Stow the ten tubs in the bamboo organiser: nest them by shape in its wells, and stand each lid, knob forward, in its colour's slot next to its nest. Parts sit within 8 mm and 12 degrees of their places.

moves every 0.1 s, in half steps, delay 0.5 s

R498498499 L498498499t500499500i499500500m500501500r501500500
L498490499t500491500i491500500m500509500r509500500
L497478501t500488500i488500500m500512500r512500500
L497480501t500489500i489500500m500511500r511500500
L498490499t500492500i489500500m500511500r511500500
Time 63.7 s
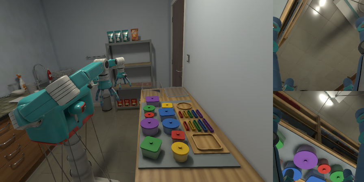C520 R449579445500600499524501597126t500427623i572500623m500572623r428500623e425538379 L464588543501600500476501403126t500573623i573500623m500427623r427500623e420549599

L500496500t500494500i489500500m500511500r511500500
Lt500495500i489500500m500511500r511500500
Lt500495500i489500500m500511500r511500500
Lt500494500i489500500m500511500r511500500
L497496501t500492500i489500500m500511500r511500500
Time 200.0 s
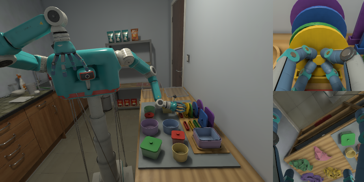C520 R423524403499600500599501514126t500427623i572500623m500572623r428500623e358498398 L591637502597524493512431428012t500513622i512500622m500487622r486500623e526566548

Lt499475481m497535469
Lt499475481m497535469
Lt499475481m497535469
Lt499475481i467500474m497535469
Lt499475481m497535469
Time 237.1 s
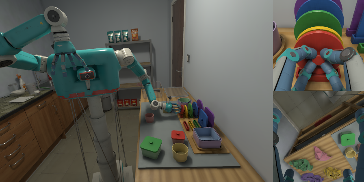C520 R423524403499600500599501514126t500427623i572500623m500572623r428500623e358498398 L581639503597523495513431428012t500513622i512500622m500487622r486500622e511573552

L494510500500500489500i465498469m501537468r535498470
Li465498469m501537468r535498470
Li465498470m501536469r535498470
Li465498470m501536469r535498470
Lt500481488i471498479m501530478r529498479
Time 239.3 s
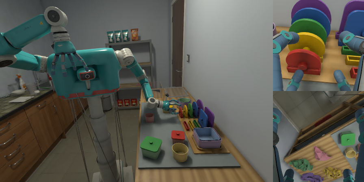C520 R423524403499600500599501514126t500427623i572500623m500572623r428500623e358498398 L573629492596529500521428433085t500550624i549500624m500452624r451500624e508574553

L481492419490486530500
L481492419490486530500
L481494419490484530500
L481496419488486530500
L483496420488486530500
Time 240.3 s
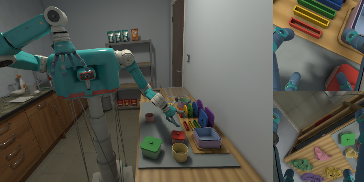C520 R423524403499600500599501514126t500427623i572500623m500572623r428500623e358498398 L561627447561578510575447460093t500553623i553500623m500447623r447500623e514595512

L483508420490486530500
L483508420490486530500e493482415
L483508424488486530500
L486510434490488524500
L488512450493490519500
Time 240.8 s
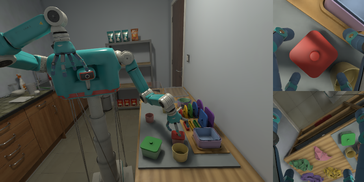C520 R423524403499600500599501514126t500427623i572500623m500572623r428500623e358498398 L556629424535594508592468476093t500553623i553500623m500447623r447500623e513596487

L493506474496494511500
L499500493
hold
hold
hold
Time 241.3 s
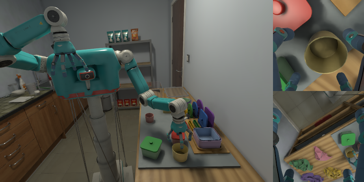C520 R423524403499600500599501514126t500427623i572500623m500572623r428500623e358498398 L550632403507600501599494490093t500553623i553500623m500447623r447500623e512591466

hold
L502514501498500499500
L503530499496500499500
L500532500
L499524502t500493500i496500500m500504500r504500500
L499512502t500487500i488500500m500512500r512500500
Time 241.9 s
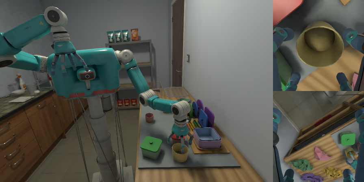C520 R423524403499600500599501514126t500427623i572500623m500572623r428500623e358498398 L549633399502600500600498493093t500553623i553500623m500447623r447500623e512589462

L500504500i488500500r512500500
Lt500499500i497500500m500502500r503500500
Lt500496500i493500500m500509500r508500500
L499492502t500491499i486500499m500516499r515500499
L500480504t500490499i485500498m500517498r516500498
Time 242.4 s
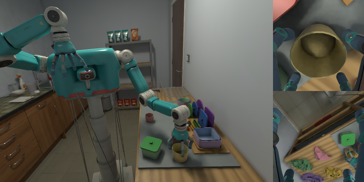C520 R423524403499600500599501514126t500427623i572500623m500572623r428500623e358498398 L550640399502600498600498493088t500550623i552500623m500449623r448500623e512590463

L498454514
L498432527e498508516
L497420546500496500500e497512525
L498420564e500514537
L502440576500494500500e531510568
L502462585500494500500e568496605
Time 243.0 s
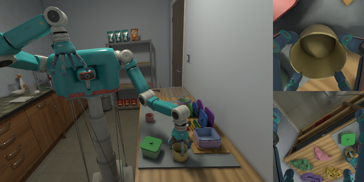C520 R424524403499600500599501514126t500427623i572500623m500572623r428500623e358498398 L550639399502600498600498493079t500546623i546500623m500453624r453500623e512590463

L502476596501494503500e569488618
L504484603501494503500e549484619
L507488606500492500500e539478622
L511488606500492500500e536466625
L517488608501492503500e532452623
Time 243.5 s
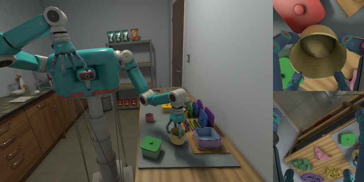C520 R423524403499600500599501514126t500427623i572500623m500572623r428500623e358498398 L549620412503600497600497496079t500546623i546500623m500453623r454500623e514593474

L519488607499492502500e529440622
L522488606500492500500e522428621
L525488605500492500500e511422612
L530490603500492500500e490440595
L534490604502492501500
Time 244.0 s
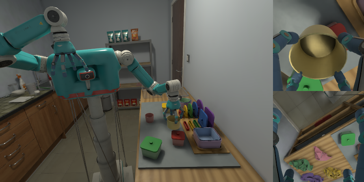C520 R423524403499600500599501514126t500427623i572500623m500572623r428500623e358498398 L552616443503600498600498503079t500545623i546500623m500453623r454500623e530584514

L534490602502492501500
L539492600500492500500
L542492599500492500500
L545492596500492500500e464488537
L549492593500492500500e470494527
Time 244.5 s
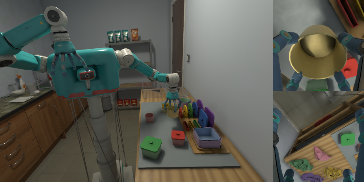C520 R423524403499600500599501514126t500427623i572500623m500572623r428500623e358498398 L559614472502600498599498511079t500545623i546500623m500453623r454500623e530567543

L553494594500492500500e481484525
L556494592503494499500e492478520
L559494589501494498500
L562498587500492500500i487501499r514501499
L564506586500492500500i487501499r514501499
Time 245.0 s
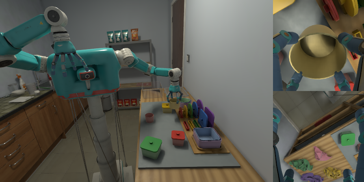C520 R423524404499600500599501514126t500427623i572500623m500572623r428500623e358498398 L569612496502600498598498517079t500545623i546500623m500453623r454500623e523561554

L566514583500492500500i487501499r514501499
L569518580501492498500i486501498r514501498
L563520568503494499500i486501498r515501498
L551522555503496499500i486501498r515501498
L531518534i487502499r514502499
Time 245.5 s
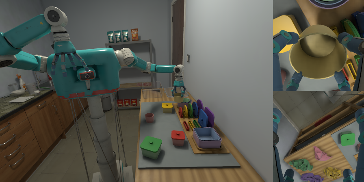C520 R423524404499600500599501514126t500427623i572500623m500572623r428500623e358498398 L585612521502600498597499524079t500545623i546500623m500453623r454500623e521556559

L512506513500498500500i487502499r514502499
Li487502499r514502499
Li486502498r515502498
Li486502498r515502498
L502504501i486502498r515502498
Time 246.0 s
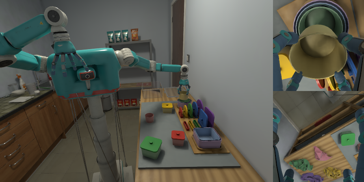C520 R424524404499600500599501514126t500427623i572500623m500572623r428500623e358498398 L603617541502600499595498530079t500545623i546500623m500453623r454500623e530554553

L502514501498500499500i487502498r514502498
L502532501i487502499r514502498
L502554501498500499500i487502499m499515498r514502498
L502556501i487502499r514502499
L500544500i486502499r514502499
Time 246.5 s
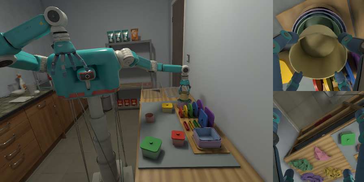C520 R423524404499600500599501514126t500427623i572500623m500572623r428500623e358498398 L604618543502600499595498531078t500545623i546500623m500453623r454500623e532554552

L500530500i486502498m499515498r514502498
L500518500i487502499m499514499r514502499
L500506500t500496500i494501500m500507500r507501500
Lt500501500i501500500m500499500r499500500
Lt500502500i502500500m500499500r498500500
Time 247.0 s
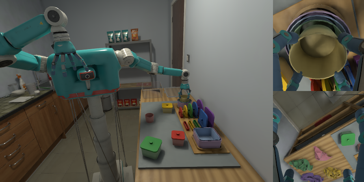C520 R424524404499600500599501514126t500427623i572500623m500572623r428500623e358498398 L605629543502600498595498531078t500545623i546500623m500453623r454500623e533559547

Lt500503500i503500500m500498500r497500500
Lt500504500i503500500m500497500r497500500
Lt500506500i506500500m500494500r494500500
Li505500500m500496500r496500500
hold
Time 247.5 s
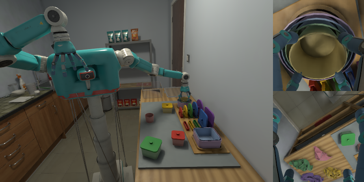C520 R423524404499600500599501514126t500427623i572500623m500572623r428500623e358498398 L605634542502600498595498531081t500547623i547500623m500452624r452500623e534561545

L499496502
hold
L500488500
L500478500
L493466497
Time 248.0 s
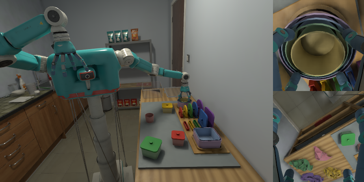C520 R423524404499600500599501514126t500427623i572500623m500572623r428500623e358498398 L605634542503600498595498531093t500553623i553500624m500447624r447500624e534561545

L480454492500498500500t500498500
L457462478t500493500i496500500m500504500r504500500
L431480463500496500500e439512544
L415492455t500496500i496500500r504500500e430520541
L411498453500496500500i496500500m500504500r504500500e433518533
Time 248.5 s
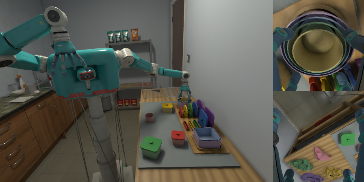C520 R424524403499600500599501514126t500427623i572500623m500572623r428500623e358498398 L605631542503600498595498531093t500554623i554500623m500447624r447500623e533560546

L410500451499496502500i496500500e438516527
L410502451499496502500t500503500i499500500m500500499r501500500e440516521
L410502451500496500500t500498500i493500500m500507500r507500500e442516515
L412502450498496499500t500499500i499500500m500501500r501500500e446516511
L412504451499496502500t500496500i493500500m500507500r506500500e448516507
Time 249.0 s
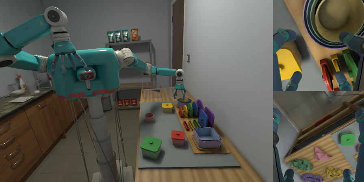C520 R423524404499600500599501514126t500427623i572500623m500572623r428500623e358498398 L589624534503600498594498533083t500547623i550500623m500450624r450500623e520560557

L411506453499496502500t500499500i502500500m500498500r498500500e450518501
L412508451e451520500
L412508451499496502500t500501500e452522496
L414508452e452522491
L414508452500496500500e451522487
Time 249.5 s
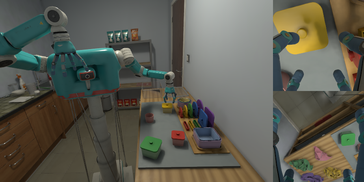C520 R423524404499600500599501514126t500427623i572500623m500572623r428500623e358498398 L563626520503600498593498537078t500547623i545500623m500455623r455500623e504564563

L414510452500496500500e450524484
L414512452500496500500e449526482
L422514458499496502500e454522481
L436514466e462518482
L458510476500498500500
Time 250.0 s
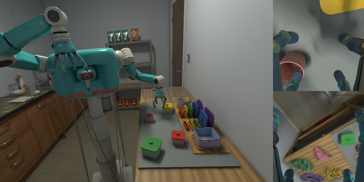C520 R423524404499600500599501514126t500427623i572500623m500572623r428500623e358498398 L536628506503600498591498541079t500546623i546500623m500454623r454500623e487571562

L484504491
hold
hold
L499502502
L499522502499502502500
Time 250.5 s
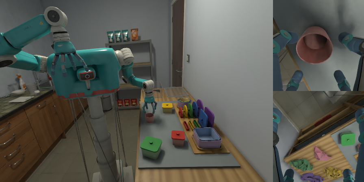C520 R423524403499600500599501514126t500427623i572500623m500572623r428500623e358498398 L518632496502600498590499544079t500546623i547500623m500454623r454500623e477576558

L500542500
L500540500
L500526500t500496500i496500500m500504500r504500500
L499514502t500488500i488500500m500512500r512500500
L499506502t500488500
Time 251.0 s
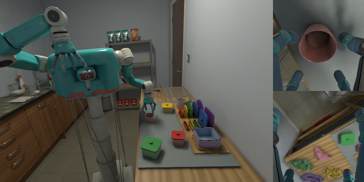C520 R423524403499600500599501514126t500427623i572500623m500572623r428500623e358498398 L517635496502600498590499544079t500546623i547500623m500454623r454500623e475577557

Lt500498499i496500499m500504499r504500499
Lt500496498i493500498m500509498r508500498
L500492500t500491497i486500496m500516496r515500496
L504482501t500488497i484500496m500517496r517500496
L517464511t500489498e510492508
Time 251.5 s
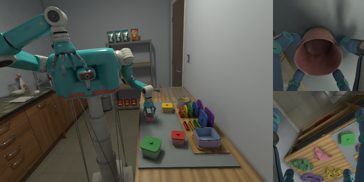C520 R423524403499600500599501514126t500427623i572500623m500572623r428500623e358498398 L517642495502600498590499543067t500539624i540500624m500459624r460500624e475578556

L534448522i485500497e522484515
L557446534e539478522
L574452541e549476522
L581456546e552474521
L581458546e553470519
L583460546e552470515
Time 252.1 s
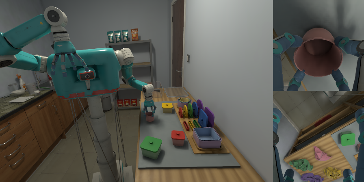C520 R423524403499600500599501514126t500427623i572500623m500572623r428500623e358498398 L519638496502600498590499543065t500539622i539500623m500460623r460500623e476577557

L583462546e549472511
L585468547e549474507
L586474548e551476503
L588482549e550480499
L588488549e552482493
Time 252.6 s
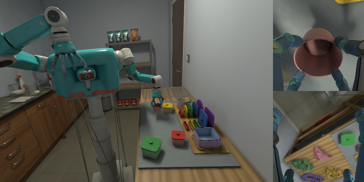C520 R423524404499600500599501514126t500427623i572500623m500572623r428500623e358498398 L538625507502600498590499543065t500539623i539500623m500460623r460500623e489570563

L588490549e552484489
L588494549e554486485
L588496549e557486482
L588496549e561484477
L590498549503500499500e564484470
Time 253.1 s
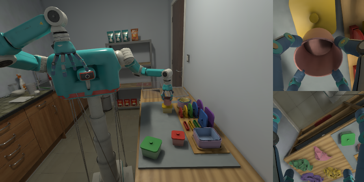C520 R423524404499600500599501514126t500427623i572500623m500572623r428500623e358498398 L562618520502600498590499543065t500539623i539500623m500460623r460500623e502563564

L586500548
L572504542
L556508533
L531506519
hold
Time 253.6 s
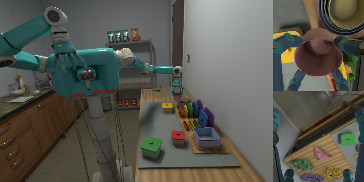C520 R423524404499600500599501514126t500427623i572500623m500572623r428500623e358498398 L587616533501600498590500543065t500539623i539500623m500460623r460500623e518558560

L499498502
hold
L499500502
L499510502
L497524501499498502500
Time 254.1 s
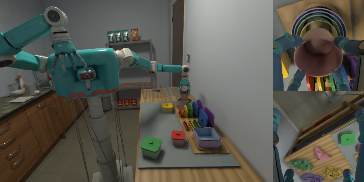C520 R424524403499600500599501514126t500427623i572500623m500572623r428500623e358498398 L605618542502600499590499543065t500539623i539500623m500460623r460500623e532555551

L498542499
L500554500
L502550501
L502538501
L500522500
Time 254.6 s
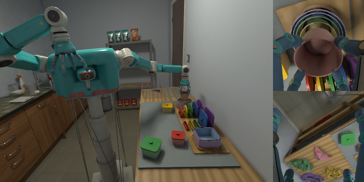C520 R423524404499600500599501514126t500427623i572500623m500572623r428500623e358498398 L605619543502600499590498543065t500539623i539500623m500460623r460500623e532555551

L498512499t500492499i489500498m500512498r512500498
L499504502t500497500i496500500m500504500r504500500
Lt500501500i501500500m500499500r499500500
Lt500502500i502500500m500498500r498500500
L500496500t500503500i503500500m500497500r497500500
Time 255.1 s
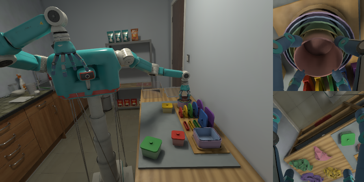C520 R424524403499600500599501514126t500427623i572500623m500572623r428500623e358498398 L605632543501600499590499544065t500539623i539500623m500460623r460500623e534560545

Lt500504500i504500500m500496500r496500500
Lt500505500i505500500m500495500r495500500
Lm500497500
Lm500498500
L500496500
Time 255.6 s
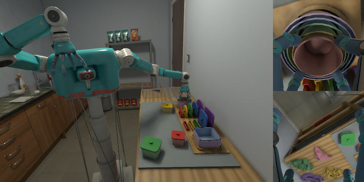C520 R423524404499600500599501514126t500427623i572500623m500572623r428500623e358498398 L605634543501600499590499544070t500541623i541500623m500458623r458500623e534561544

L500492500
L499484502
L498474499
L491460490500504500500
L481452477500510500500t500496500i496500500m500504500r504500500
L464464451500520500500t500488500i488500500m500512500r512500500
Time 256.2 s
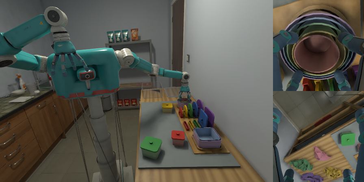C520 R423524404499600500599501514126t500427623i572500623m500572623r428500623e358498398 L605633542501600499590499544079t500546623i546500623m500454623r453500623e534561545

L447482427499528502500t500488500i488500500m500512500r512500500
L440494418499532502500t500488500i488500500m500512500r512500500
L439496415499532502500t500488500i488500500m500512500r512500500e475516509
L439498415499532502500t500488500i488500500m500512500r512500500e481518503
L439498415499532502500t500490500i488500500m500511500r512500500
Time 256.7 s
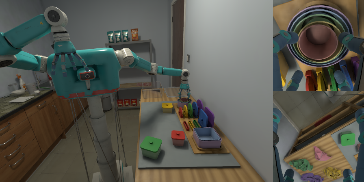C520 R424524404499600500599501514126t500427623i572500623m500572623r428500623e358498398 L603625540502600499591499541078t500546623i546500623m500454623r454500623e531558550

L439498415499532504500t500497499i494500498m500506498r506500498
L439500415499534504500t500498500i497500500m500503500r503500500
L441500416499534502500t500498499i497500499m500504499r504500499
L441500416497532501500t500493498i491500497m500509497r509500497
L441500416497532501500t500499500i499500500m500502500r502500500e510520474
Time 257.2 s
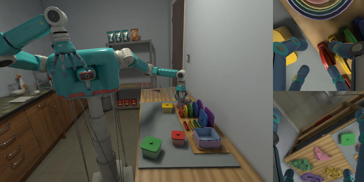C520 R423524403499600500599501514126t500427623i572500623m500572623r428500623e358498398 L587623518501600499599499513042t500527623i529500623m500471623r471500623e523561554

L441500416499532502500t500496499i494500498m500506498r506500498e515522467
L439502415499532502500t500501501i501500501m500499501r500500501e522520461
L439502415499532502500t500502502i503500502m500497502r497500502e526520457
L441502416499532502500t500503501e526522450
L441502416499532502500m500497501e526524441
